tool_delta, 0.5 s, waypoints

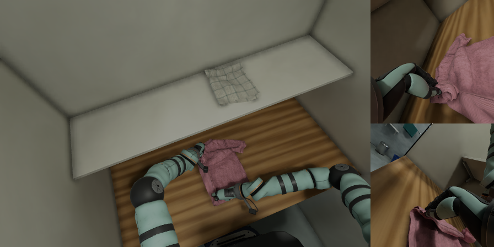R 38 956 175, -36 93 1, -93 -36 2, 0, tips 11 35 105, 17 41 105, 4 42 105. L -23 928 384, 2 100 6, -38 7 -92, 0, tips 14 -29 105, 19 -42 105, 4 -39 106. Base. Camera 1003, -9 85 52, 99 11 0

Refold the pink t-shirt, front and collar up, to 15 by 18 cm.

R495484504491500500500t504524489i499484492m500494497 L526478523499501502500t502474489i497517491m500509495 B500500500
